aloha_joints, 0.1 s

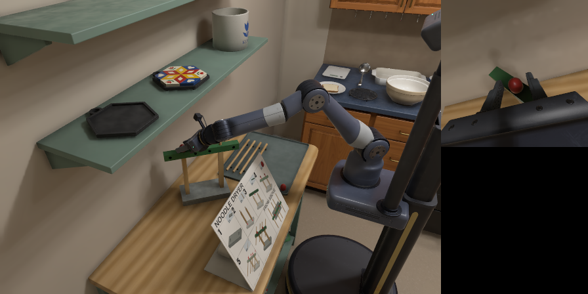R joints -33 55 50 -51 36 -115, 748 325 1136, 83 -1 -56, -1 -100 0, 46. Torso joints 582. Base. Camera 142 1182 1865, 37 -73 -58, -90 -44 -2
[-0.574, 0.951, 0.864, -0.882, 0.630, -2.010, 0.42, 0.582, 0.000, 0.000, 0.000]

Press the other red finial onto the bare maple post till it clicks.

[-0.584, 0.897, 0.904, -0.863, 0.657, -2.021, 0.42, 0.582, 0.000, 0.000, 0.000]
